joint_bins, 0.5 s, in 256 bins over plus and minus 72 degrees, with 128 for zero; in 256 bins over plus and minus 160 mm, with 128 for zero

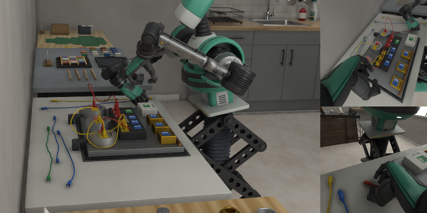R joints 61 58 -66 112 109 -109 -68, 283 -227 16, -37 -37 -85, -71 70 0, 11, tips 17 28 106, 17 66 108, 6 43 74, -10 40 66, -22 39 59. L joints 85 85 -48 98 119 -101 -10, 396 369 261, -42 -13 -90, -73 64 25, 12, tips 18 -28 106, 17 -66 108, 7 -43 74, -10 -41 66, -22 -39 60. Torso joints 194. Base. Camera 766 1971 680, -24 -93 -29, -97 24 4

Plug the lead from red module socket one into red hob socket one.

127 129 128 129 127 129 127 29 128 128 128 128 128 128 128 128 128 128 128 128 128 128 128 128 128 128 128 128 128 128 31 128 128 128 128 128 128 128 128 128 128 128 128 128 128 128 128 128 128 128
